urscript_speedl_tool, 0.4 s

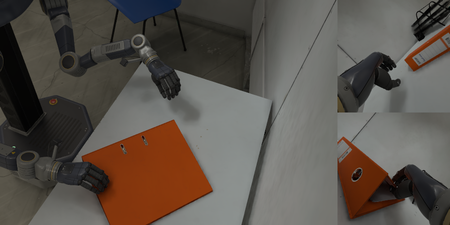R -150 936 478, 76 63 -17, 62 -78 -9, 2, tips 16 40 122, 20 58 125, 3 56 125, -12 52 121, -27 55 110. L 50 894 830, 38 77 -52, -39 64 66, 37, tips 15 -21 125, 21 -73 125, 4 -73 125, -12 -74 122, -27 -76 109. Camera 987, 5 77 64, 100 -6 0

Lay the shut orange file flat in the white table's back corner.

speedl(in_tool([-0.041, 0.033, 0.046, 0.01, 0.51, -0.42]), a=5) # right
rq_move(255) # right
set_thumb([-0.004, -0.009, 0.007]) # right
set_index([0.000, 0.000, 0.000]) # right
set_middle([0.000, 0.000, 0.000]) # right
set_ring([0.000, 0.000, 0.000]) # right
set_little([0.000, 0.000, 0.000]) # right
speedl(in_tool([0.007, -0.053, 0.112, 0.51, 0.13, 0.48]), a=5) # left
rq_move(155) # left
set_thumb([0.000, 0.000, 0.000]) # left
set_index([0.000, 0.000, 0.000]) # left
set_middle([0.000, 0.000, 0.000]) # left
set_ring([0.000, 0.000, 0.000]) # left
set_little([0.000, 0.000, 0.000]) # left
